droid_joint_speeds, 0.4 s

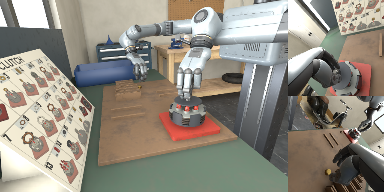R joints 57 76 -55 98 123 -71 -75, 549 -247 67, 8 2 -100, -17 99 0, 31, tips 16 23 124, 26 70 124, 6 70 125, -13 40 66. L joints 69 65 -69 126 51 -99 109, 553 164 121, 0 0 -100, -82 -58 0, 16, tips 16 -31 123, 25 -62 124, 6 -64 124, -14 -43 56. Torso joints 579. Base. Camera 849 541 310, -35 -86 -38, -92 40 -6

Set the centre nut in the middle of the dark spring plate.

[0.00, 0.00, 0.00, -0.01, 0.00, 0.00, 0.00, 0.68, 0.000, 0.000, 0.000, 0.000, 0.000, 0.000, 0.000, 0.000, 0.000, 0.000, 0.000, 0.000, -0.25, 0.56, 0.14, 0.22, 0.02, 1.24, -1.52, 1.00, 0.001, -0.026, -0.011, -0.002, 0.012, -0.004, 0.000, 0.013, -0.006, 0.000, 0.000, 0.003, 0.000, 0.000, 0.000, 0.000]
